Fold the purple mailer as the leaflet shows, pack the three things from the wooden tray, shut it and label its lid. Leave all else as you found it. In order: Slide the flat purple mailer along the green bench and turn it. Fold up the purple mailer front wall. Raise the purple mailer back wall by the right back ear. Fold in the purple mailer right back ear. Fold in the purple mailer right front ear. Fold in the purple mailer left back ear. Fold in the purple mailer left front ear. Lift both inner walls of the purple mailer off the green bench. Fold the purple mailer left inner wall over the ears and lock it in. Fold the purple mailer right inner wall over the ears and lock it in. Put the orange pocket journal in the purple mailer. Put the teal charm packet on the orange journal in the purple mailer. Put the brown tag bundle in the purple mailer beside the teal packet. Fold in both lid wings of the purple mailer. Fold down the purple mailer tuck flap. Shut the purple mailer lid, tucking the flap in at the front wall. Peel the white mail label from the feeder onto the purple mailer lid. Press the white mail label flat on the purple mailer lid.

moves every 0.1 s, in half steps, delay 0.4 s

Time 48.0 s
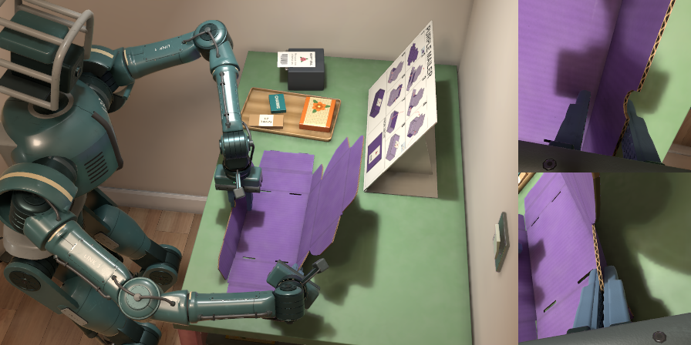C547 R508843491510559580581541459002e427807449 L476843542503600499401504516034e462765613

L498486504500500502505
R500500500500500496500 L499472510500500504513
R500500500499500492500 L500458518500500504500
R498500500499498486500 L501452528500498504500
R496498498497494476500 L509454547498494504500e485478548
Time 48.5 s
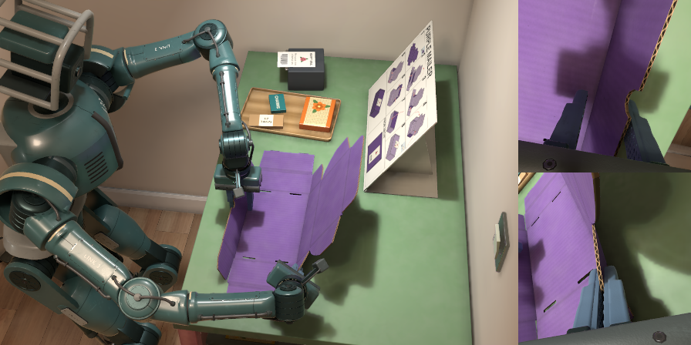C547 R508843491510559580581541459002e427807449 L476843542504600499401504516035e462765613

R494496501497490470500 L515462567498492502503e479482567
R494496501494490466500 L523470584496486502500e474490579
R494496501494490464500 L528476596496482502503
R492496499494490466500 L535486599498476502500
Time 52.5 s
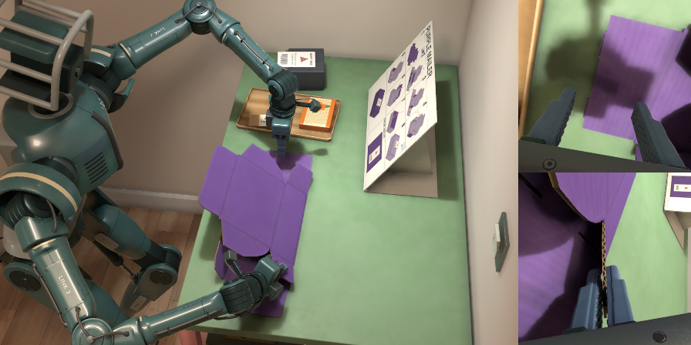C547 R500845493545556570548419534006e403820435 L505841594500600500483500401058e452765643

R506494497517512526500
R504494498515510529500
R504496500515510529500
R506496499515512529500
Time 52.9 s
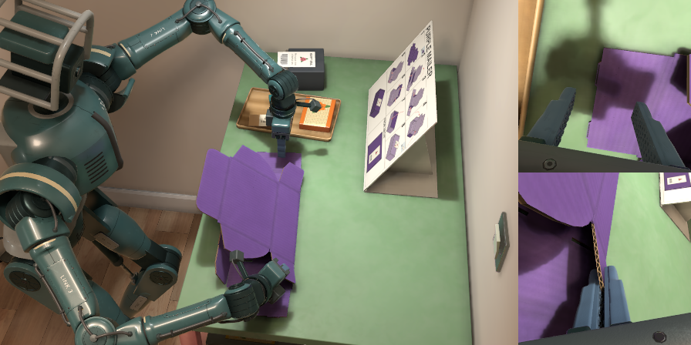C547 R501844492541553574562424521003e405820436 L505841594500600500483500401058e452765643

R506494499513512529500
R506494499513510531500
R508496499511508531500
R508498497511508531500
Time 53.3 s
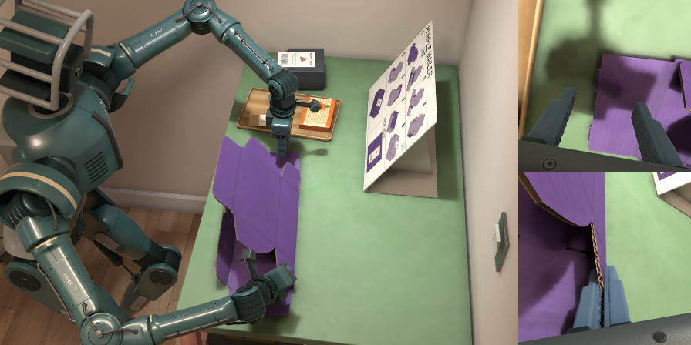C547 R502843492536553577578438506002e408819437 L505841594500600500483500401058e452765643

R508500499510506533500
R508502499508504533500
R510500499508504533500
R510502499508504533500
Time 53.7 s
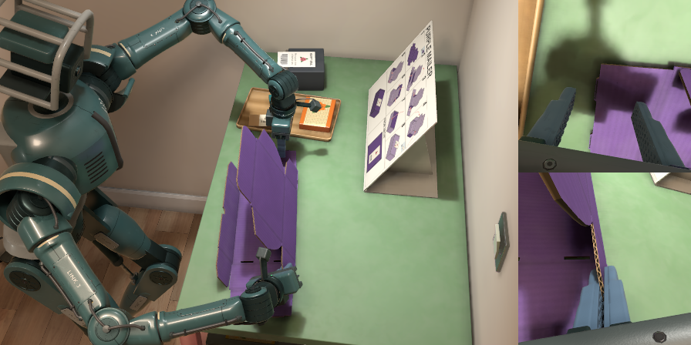C547 R504842492530553579591458494002e412817439 L505841594500600500483500401058e452765643

R510502501508504533500
R510502501507504531500
R508502499507504523500
R504500500504504516528
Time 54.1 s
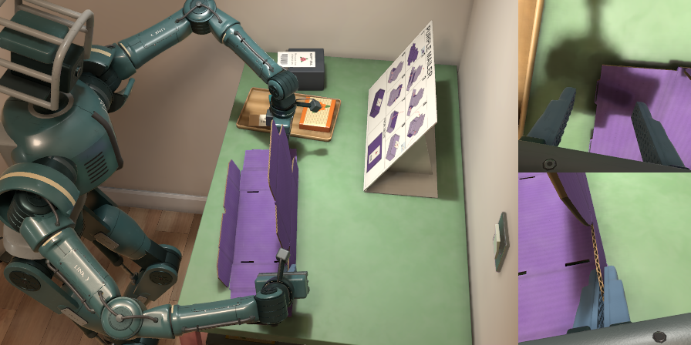C547 R505842491519555581598483488002e420814444 L505841594500600500483500401058e452765643

R500498500503502508500
R500500500
hold
hold
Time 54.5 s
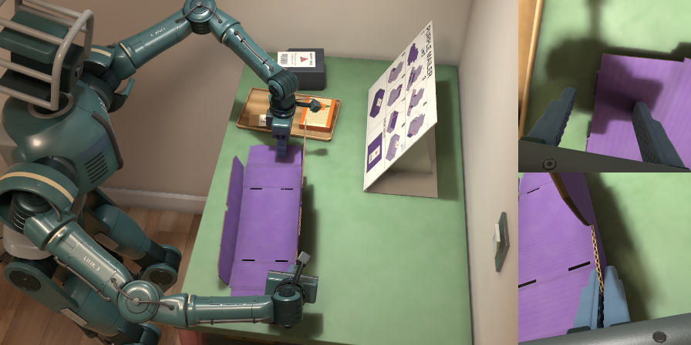C547 R507842491509555583599507485002e427810450 L505841594500600500483500401058e452765643

hold
hold
hold
R500500498
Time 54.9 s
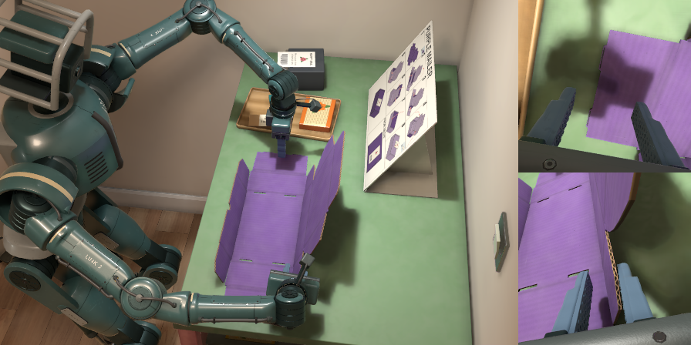C547 R507842491508554584598511484030e428809452 L505841594500600500483500401058e452765643

R501496490500504500503
R504490479498508502507
R506482463498512502500
R507476453498514502503e487482475
R506480459498512502500
R503486474498510502500
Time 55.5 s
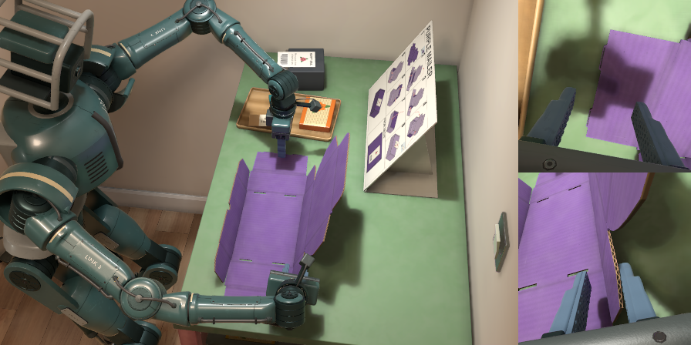C547 R508842490509554583598510483032e428809451 L505841594500600500483500401058e452765643

R503494488
hold
hold
R500500500
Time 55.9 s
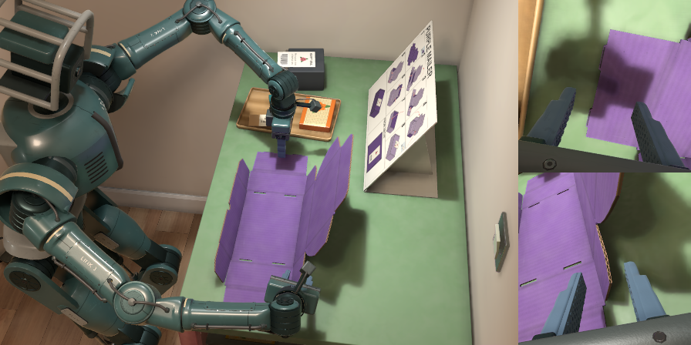C547 R509838482516556581596512474040e426806447 L505841594500600500483500401058e452765643

R500500500500500500495 L500500496500500500506
R504502498498506502500 L496500482
R508504497496514504487 L492502465500500500515
R511510493495522507500 L485506437
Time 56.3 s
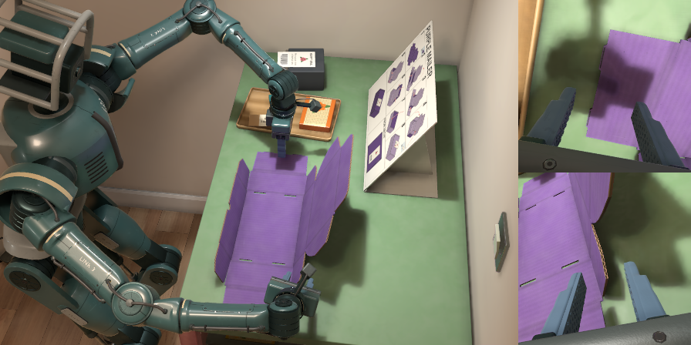C547 R509837480517556581595512471040e425806446 L505841594500600500483500401058e452765643

R515514490493528511488 L481508416500500500513e523496447
R517514490493532513500 L480508406e523494437
R519514490491534513491 L482506403500500500513e523498433
R519514490491534511500 L480508404e521502431
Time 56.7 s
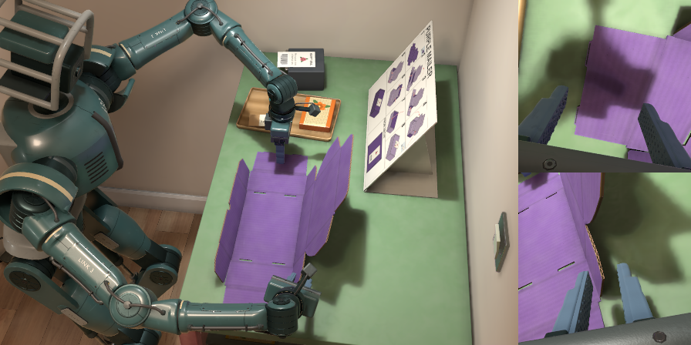C547 R510838480522558578592514464025e424806445 L504841588500600500484500401076e453765641

R517514490493532511494 L480508406498500500510e517502430
R511512491495526509500 L483508417
R510506495497518506500 L487510433
R506504501499512506500 L489518453
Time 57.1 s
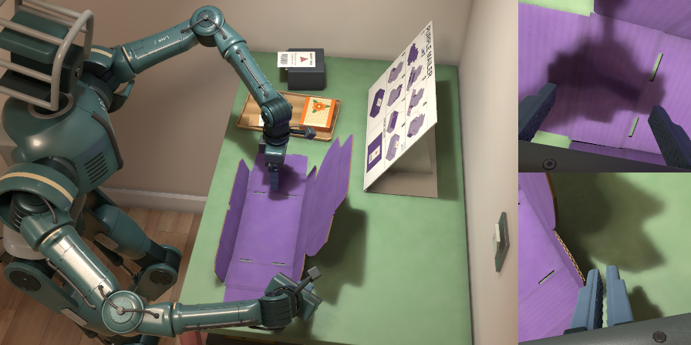C547 R514841477534566567579518442005e421807441 L499843567500600501484501401097e459764628

R503506512503510510500 L493524469
R503510524509514513500 L498524478
R506512534514520517500 L496524484
R504512536514520519500 L499518490
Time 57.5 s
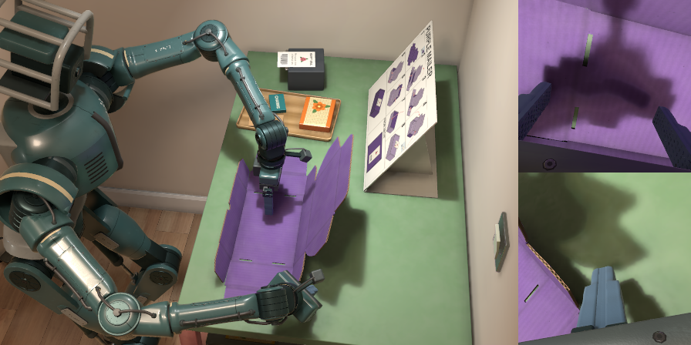C547 R517843476541570558567520428000e419807439 L496845550500600500483500401105e462766614

R498508534512518517500 L499518492
R482508524512514517500e491498489
R465506514512510517500 L498518496
R451504511512510517500
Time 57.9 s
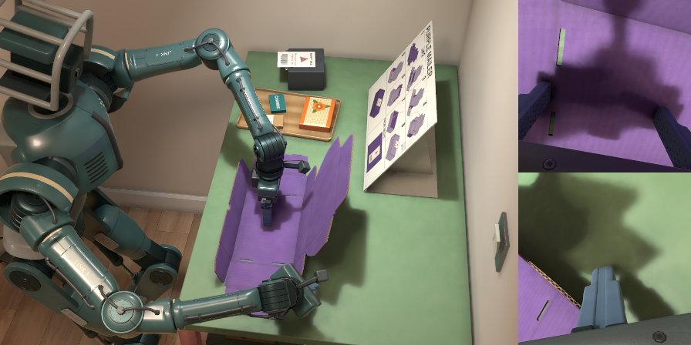C547 R518845482541571558554532422000e420807441 L495849546501600500484500401105e463769609

R439504513510512519500
R437502515506518519500
R442500520502522520500
R451500531500524518500
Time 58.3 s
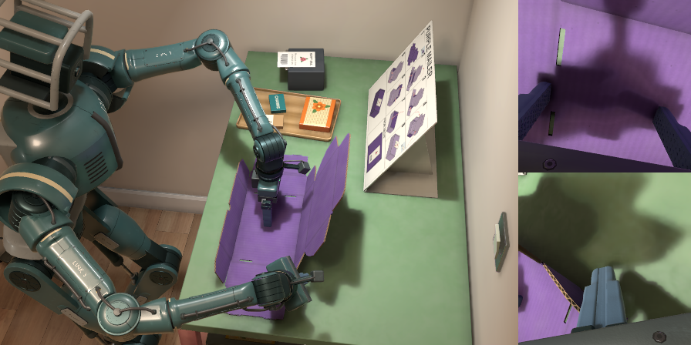C547 R512846486539571559541545420000e418807439 L495849546501600500484500401105e463769609

R460502542500524518500
R474502553502524518500
R490502559502526518500
R508502559502526516500
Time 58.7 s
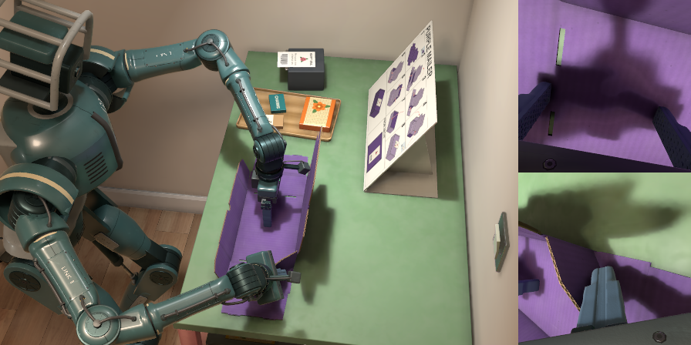C547 R499846490537574556522552417000e409807432 L495849546501600500484500401105e463769608

R522502554501524514500e546496533
R523502542503518512500e539494530
R519500526503512508500
R511502511500506504500
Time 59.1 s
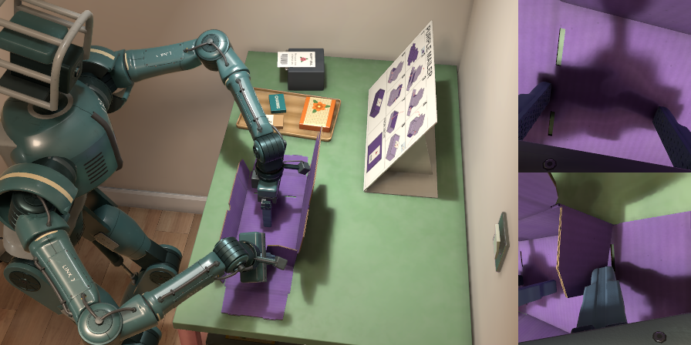C547 R494846502539578548499553415000e410805432 L495849546501600500484500401105e463769608

hold
hold
R502502498
hold
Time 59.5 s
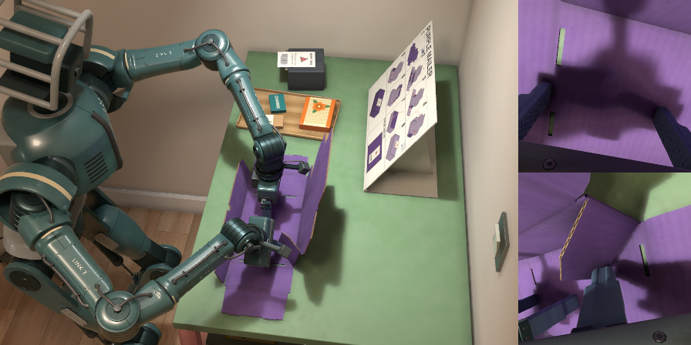C547 R498846510539581544485553417000e418804438 L495849546501600500484500401105e463769608

R504504498
hold
hold
hold
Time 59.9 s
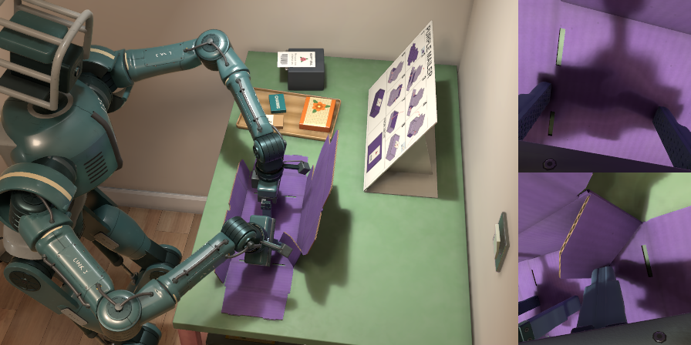C547 R498846510539581544485553416000e419804438 L495849546501600500484500401105e463769608

R493504489500498502500
R483504476498496504500
R477504456499494506500
R474506442501492510500
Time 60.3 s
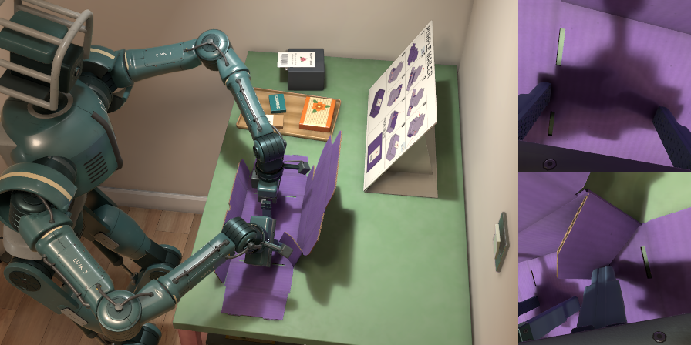C547 R499846510539581544485553416000e419805438 L495849546501600500484500401105e463769608

R473506438501494510500
R474504444501496506500
R459502454502496504500
R439500458
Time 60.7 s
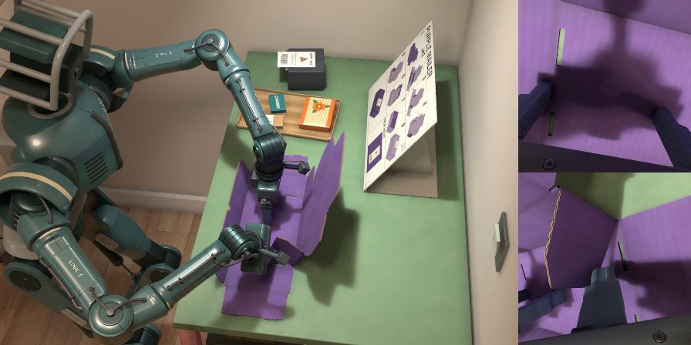C547 R494847503534582545486552416000e415804435 L495849546501600500484500401105e463769608

R423498456502500500500
R417498457
R422500466502500500500e418472467
R427500480
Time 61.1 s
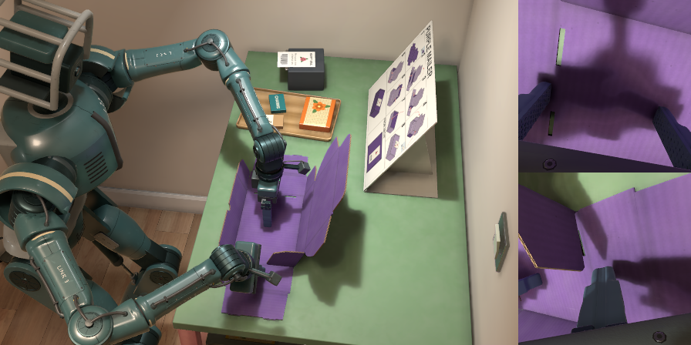C547 R486847492529583547486553416000e406803429 L495849546501600500484500401105e463769608

R429500496502502498500
R433502509
R448504518500502498500
R466504524500502498500
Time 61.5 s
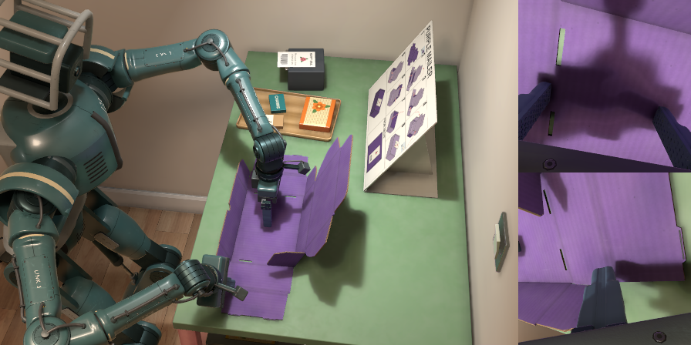C547 R468846483530582548486554417000e388799420 L495849546501600500484500401105e463769608

R486502534500502498500
R503500544500502496500
R516502540
R527502527
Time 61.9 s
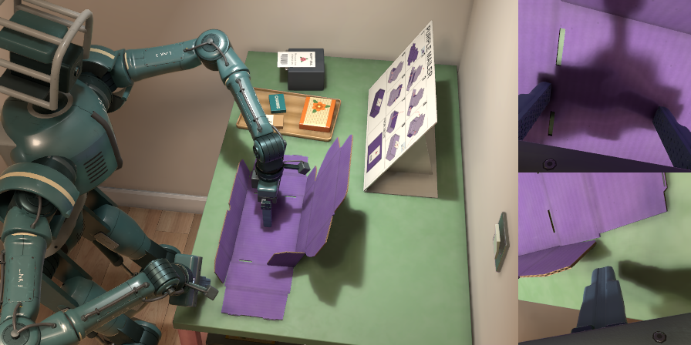C547 R454846486533581548486555417000e375794417 L495849546501600500484500401105e463769608

R541502510
R554500498500500502500
R562500493501496506500
R564500495501494510500e560510520
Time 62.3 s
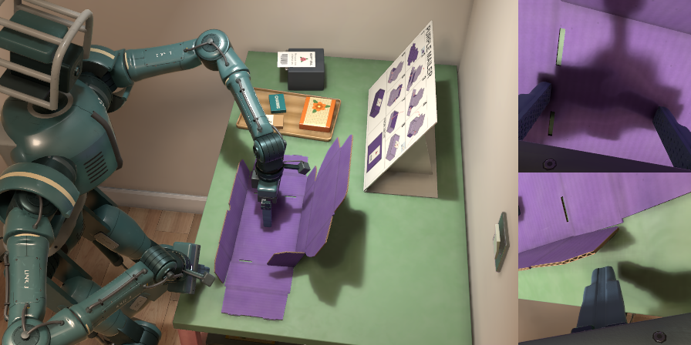C547 R455846494535581547487555417000e379796418 L495849546501600500484500401105e463769608

R563500507500492514500e573506526
R560500520500490514500
R552502535500492514500
R541502548498492514500
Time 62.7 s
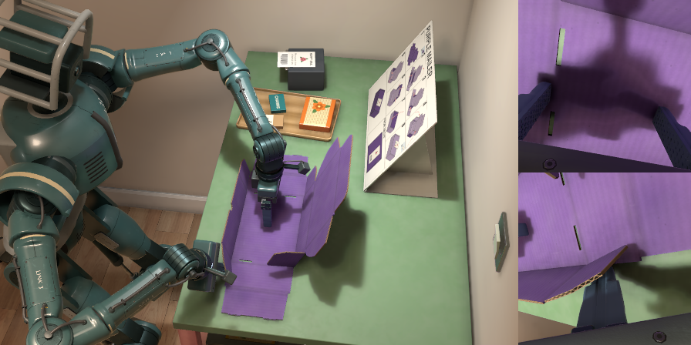C547 R467846494532582548486554417000e389800420 L495849546501600500484500401105e463769608

R523502560498492514500
R507500562500492514500
R497502549499494512500
R493502531499496508500
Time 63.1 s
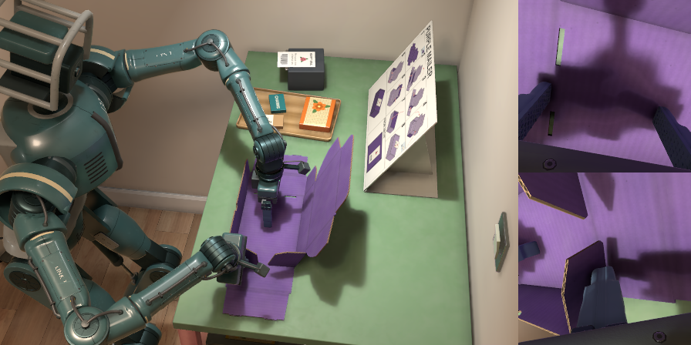C547 R478846500519585549486552416000e405802428 L495849546501600500484500401105e463769608

R496502517
hold
hold
hold
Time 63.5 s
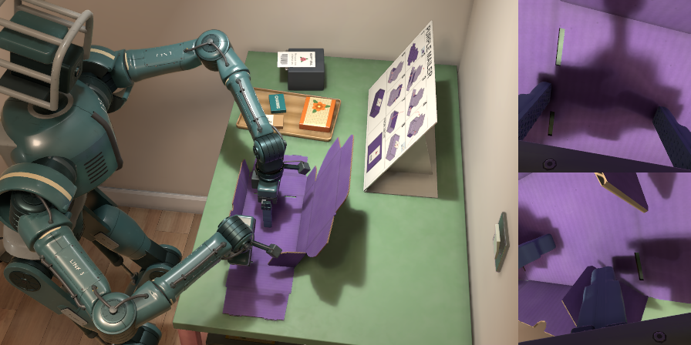C547 R480846512508587549486549414000e417803436 L495849546501600500484500401105e463769608

R508502503
R517504510496500500500
R530504519492500501500
R541502524488502501512 L498516500
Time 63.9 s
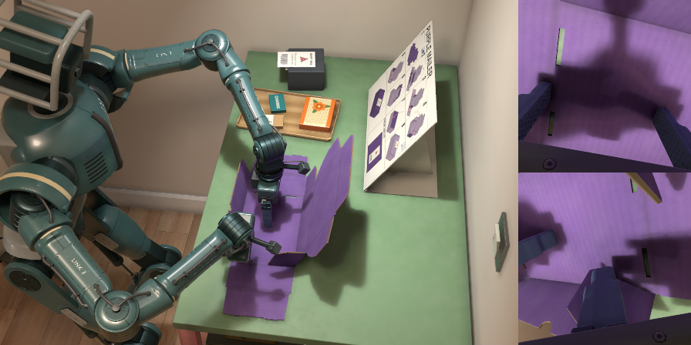C547 R479846513507587549486549414000e418803437 L495849546501600500484500401105e463769608

R539504524482502502500 L498506502
R530506519476500503525 L498492504498500502497
R517504510478500502500 L501478512e496482515
R506504503484500502520 L506466519494500499486
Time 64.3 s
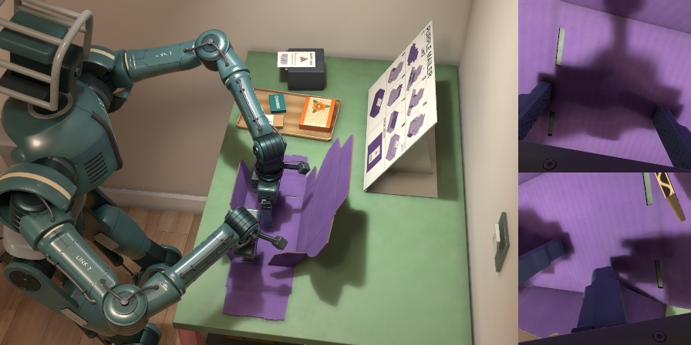C547 R484846516507589545486546412000e422803441 L495849546501600500484500401105e463769608

R502504500488500503500 L509474527490500499500
R500504500488500503516 L512488535486500500484
R500504502488500501500 L512496539484500498500
R500506500488500501517 L510498539484500498484
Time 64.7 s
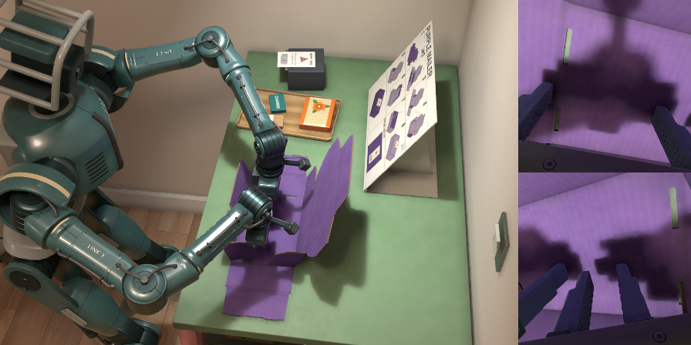C547 R489847519506595531485531406029e431800450 L495846547500600499484499401098e462767610

R500504500488500501500 L510498539484498500500
R500504500488500503517 L512498539484498500484
R500504500488500503500 L512498539486500498500e483506552
R498504500488500501516 L512498539486500498484e483508548
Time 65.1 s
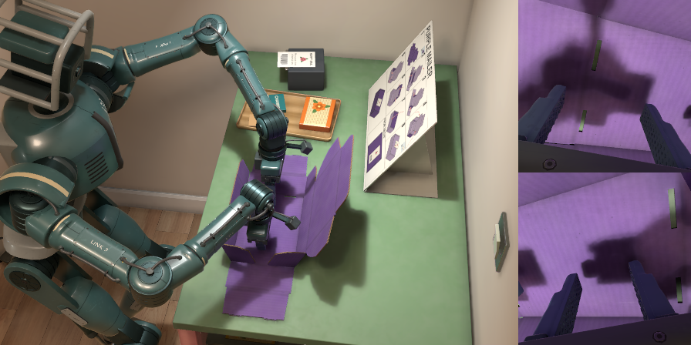C547 R489848519504597522484522404054e433798454 L498843555501599488484489402073e461766622

R500504498488500501500 L516498538484500498500e483512546
R500504500488500503517 L518500536484500498484e481516546
R500504500488500503500 L526498533482502498500
R500508500488500501510 L533498531479506496484
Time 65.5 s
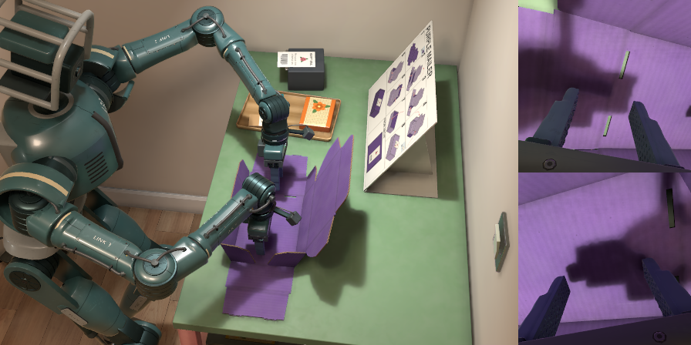C547 R489849519502599513484513402079e435796457 L500843563503597477484477404048e457769634

R500516500492500501500 L539498530479508496500
R500524500494500501500 L543498530479508496488
R500524500 L547496527477508494500
R500526500e498504498 L551496527477508490493
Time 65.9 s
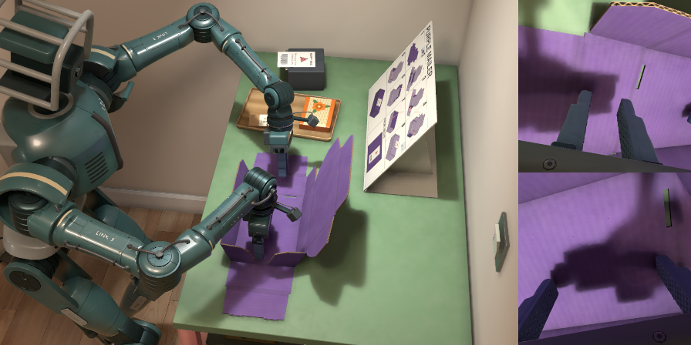C547 R489850519501600504484504401105e438795461 L505842571504593463483464408024e454772644

R500526500 L562498517476506484500
L573498506476504480500
L572500492480502478500
L565500483486500479500
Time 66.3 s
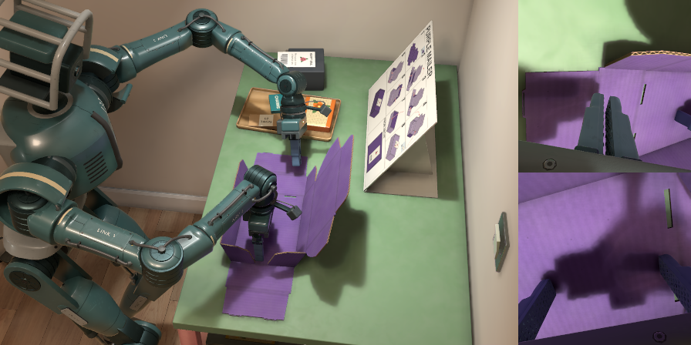C547 R489851519501600498484498401106e439795463 L515841577505585448475450417000e452780648

L548502481491496487500e513510474
L530504481495496492500
L515502488
L506504495500498500500
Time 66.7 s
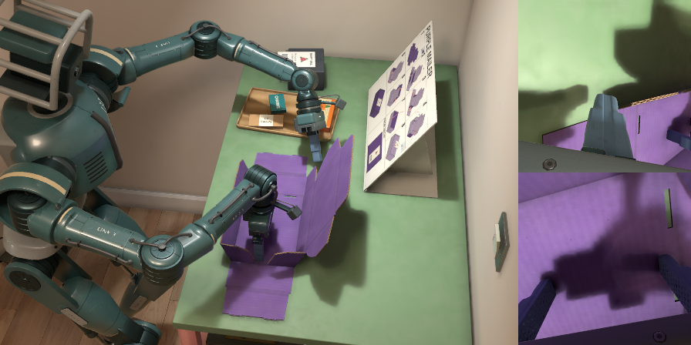C547 R489851519501600498484498401106e439794464 L529840578515574434465442427000e453788646

hold
L502502500
hold
hold
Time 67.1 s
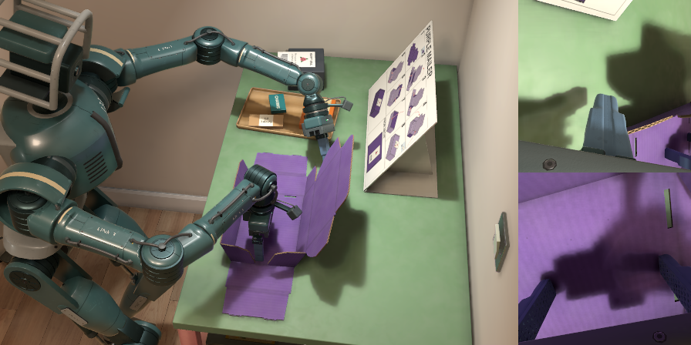C547 R489851519501600498484498401106e439794464 L534840575520571432463441428000e456789642

hold
L504504500
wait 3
L500508484500498502500
L498512466498496504500
L495516456499494506500
L491516457499494506500
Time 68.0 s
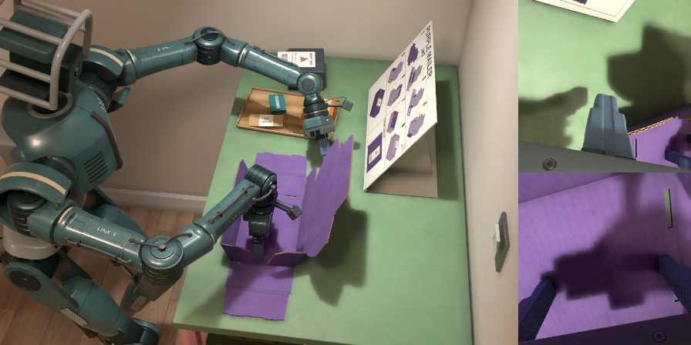C547 R489851519501600498484498401106e439794464 L535840575520571432463441428000e456790642

L483512470497496508500
L470508485497498508500
L454504501497500510500
L440502506499500510500e480482542
